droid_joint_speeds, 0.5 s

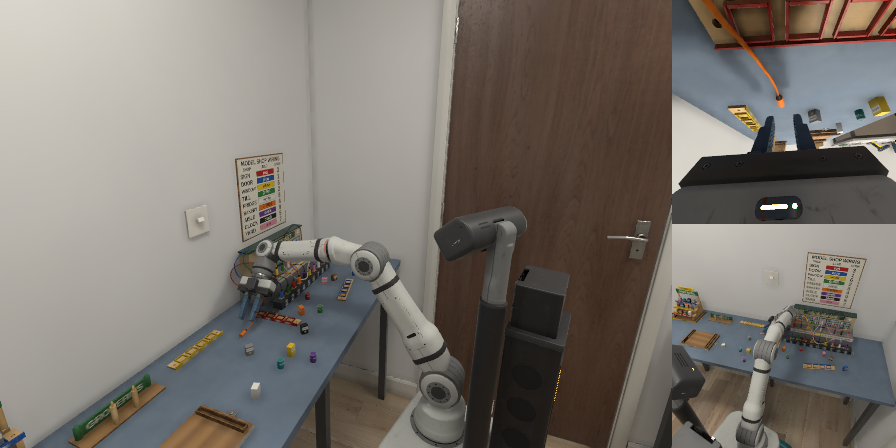R joints -11 29 71 44 87 77, 601 261 55, -22 66 -72, -95 -31 0, 26. Torso joints 148. Base. Camera -205 836 622, 59 -76 -27, -79 -61 -1

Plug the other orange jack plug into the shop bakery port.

[-0.04, 0.08, 0.06, 0.00, -0.07, -0.13, 0.76, 0.000, 0.000, 0.000, 0.000]
